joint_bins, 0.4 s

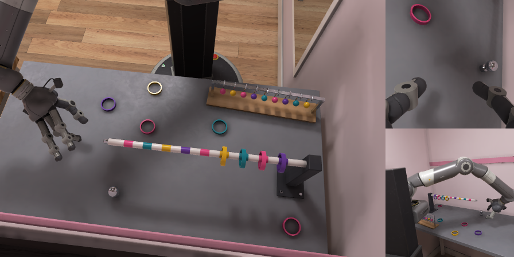R joints 70 68 6 64 8 90 -113, 457 -486 925, 45 55 -70, 87 -10 48, 67, tips 0 -46 176, 30 124 157, 0 44 178, -30 125 157. Torso joints 857. Base. Camera 881 -191 1784, -37 7 -92, 20 98 0

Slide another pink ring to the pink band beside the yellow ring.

127 121 127 143 126 112 119 113 128 128 128 128 128 128 128 128 128 128 128 128 128 128 128 128
